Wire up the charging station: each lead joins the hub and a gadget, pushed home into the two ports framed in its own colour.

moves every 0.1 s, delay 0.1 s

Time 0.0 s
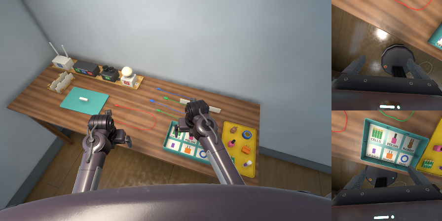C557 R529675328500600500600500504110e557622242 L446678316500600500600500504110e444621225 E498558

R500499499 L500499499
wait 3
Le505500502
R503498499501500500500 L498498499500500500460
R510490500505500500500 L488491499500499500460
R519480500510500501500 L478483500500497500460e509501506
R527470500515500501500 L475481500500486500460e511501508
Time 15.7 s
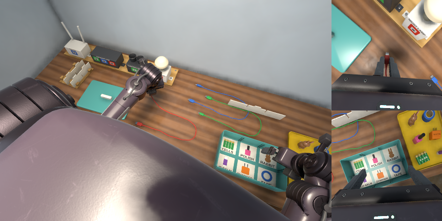C562 R602646280519594528582500443110e539619194 L483664369493594534598500519012e439619274 E534562

L507505518500532500500e527505504
L507509518500531500500e522503512
L508516520500522500500
L509521522500512500500
L508516521501505500500
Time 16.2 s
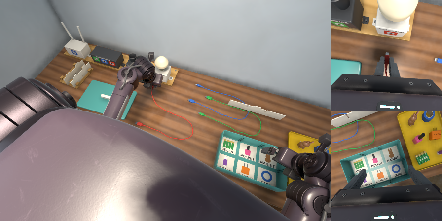C562 R602646280519594528582500443110e539619194 L487670380511594533595500468012e448620282 E534562

L506507517
L504501512500500500500
L503499507
L502498503
hold
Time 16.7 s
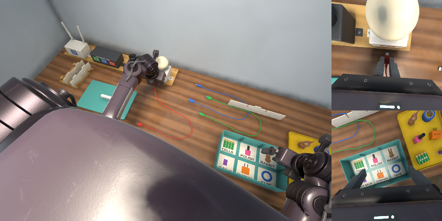C562 R602646279519594528582500443110e539619194 L490673388512594532594500465012e449618288 E534562

hold
hold
hold
L500499503
L501499506
L502499506
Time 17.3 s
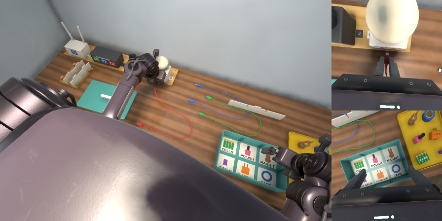C562 R602646279519594528582500443110e539619194 L490673389512594533594500466012e450618289 E534562

L502499504
L502499504
L502499504
L502499505
L503499507
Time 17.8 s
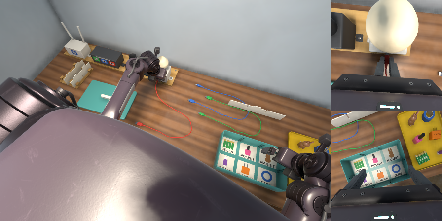C561 R602646280519594529582500443110e539619194 L491673392512594532594500466012e451617292 E534562

L504499510
L504499512
L503499509502500499500
L503499509
hold
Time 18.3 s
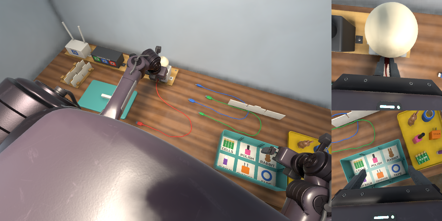C561 R602646280519594529582500443110e540619196 L492673395511594531594500465012e453617296 E534562

hold
L501499505
L500499501
L499499499
L499499498
hold
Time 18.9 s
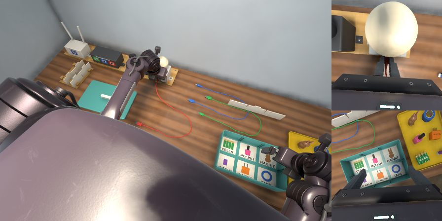C562 R602646280519594528582500443110e539619195 L492673393512594532594500465012e451617294 E534562

L500499498
hold
hold
L500499498500500500515
hold
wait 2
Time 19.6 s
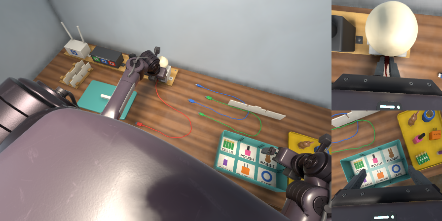C562 R602646279519594528582500443110e539619194 L492673393512594533594500465012e451617292 E534562

hold
hold
L500499499
hold
hold
L498486494
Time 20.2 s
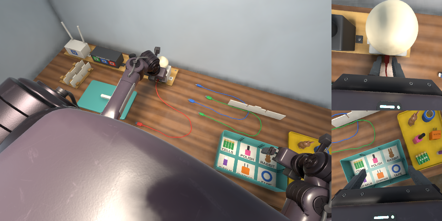C562 R602646279519594528582500443110e539619194 L491673393512594533594500465027e451617292 E534562

L495473486
L491467474500497500500
L488467465499492500500
L486478462497483501500
L487492463495474501500
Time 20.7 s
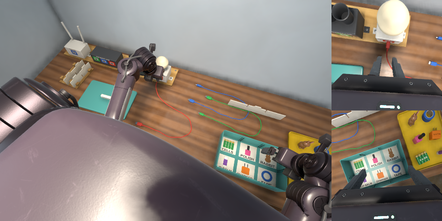C562 R602646279519594528582500443110e539619194 L487659381509594533597500474027e454620282 E534562

L488499466492471501500
L488500467490471500500
L489500467491471499500
L489500466494471499500
L488499466498470500500
